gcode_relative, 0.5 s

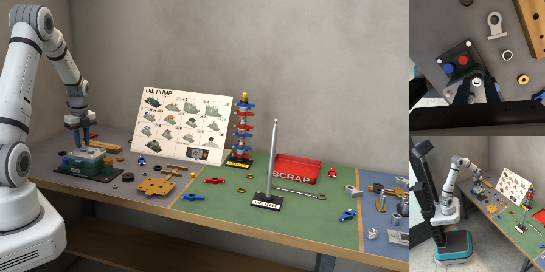R 420 371 902, 0 1 -100, 100 10 0, 26. Base. Camera -112 -967 1459, 62 70 -35, 76 -65 3

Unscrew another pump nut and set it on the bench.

G91 G1 X0.0 Y0.1 Z0.7 A0.0 B0.0 C-0.7 S0.0
